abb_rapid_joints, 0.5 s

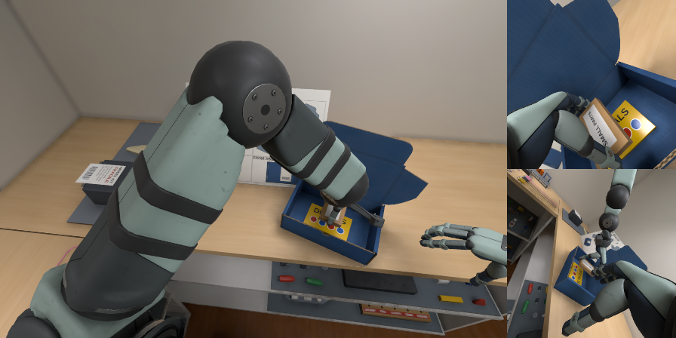R joints 147 63 28 114 19 -38 -98, 443 -205 984, 7 25 -97, 25 93 26, 81, tips 12 -10 103, 18 89 104, 3 89 106, -11 90 102. L joints 137 -12 33 104 31 2 19, 525 9 904, -1 0 -100, -100 0 1, 81, tips 13 14 102, 18 -87 105, 4 -84 105, -10 -84 103. Torso joints 681. Base. Head 28 47. Camera 124 35 1414, 60 32 -73, 47 -88 0
T_ROB_R: MoveAbsJ [147.2,63.4,28.3,113.8,19.4,-37.8,-98.0], vmax, fine, tool0;
T_ROB_R: g_MoveTo 80.6;
T_ROB_R: Set_thumb [12.2,-9.9,103.4];
T_ROB_R: Set_index [17.5,88.9,104.3];
T_ROB_R: Set_middle [3.1,89.5,105.7];
T_ROB_R: Set_ring [-10.7,89.6,102.1];
T_ROB_L: MoveAbsJ [136.7,-11.9,33.3,103.7,30.7,2.1,19.4], vmax, fine, tool0;
T_ROB_L: g_MoveTo 80.6;
T_ROB_L: Set_thumb [12.6,13.7,101.9];
T_ROB_L: Set_index [17.8,-86.6,105.1];
T_ROB_L: Set_middle [3.6,-84.0,105.2];
T_ROB_L: Set_ring [-10.2,-84.1,102.6];
Set_torso [681.0];
Set_base [0.0,0.0,0.0];
Set_head [27.9,47.0];

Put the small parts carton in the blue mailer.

T_ROB_R: MoveAbsJ [147.3,63.5,28.3,113.9,19.5,-37.7,-98.1], vmax, fine, tool0;
T_ROB_R: Set_thumb [12.3,-10.2,103.5];
T_ROB_R: Set_index [17.4,88.9,104.9];
T_ROB_R: Set_middle [3.2,89.7,105.7];
T_ROB_R: Set_ring [-11.0,89.7,102.1];
T_ROB_L: MoveAbsJ [125.3,-11.3,34.1,101.0,35.1,10.4,17.9], vmax, fine, tool0;
T_ROB_L: g_MoveTo 71.1;
T_ROB_L: Set_thumb [10.9,5.5,103.7];
T_ROB_L: Set_index [17.5,-80.3,107.2];
T_ROB_L: Set_middle [3.2,-76.8,105.3];
T_ROB_L: Set_ring [-10.2,-81.6,103.0];
Set_base [0.2,0.1,0.0];
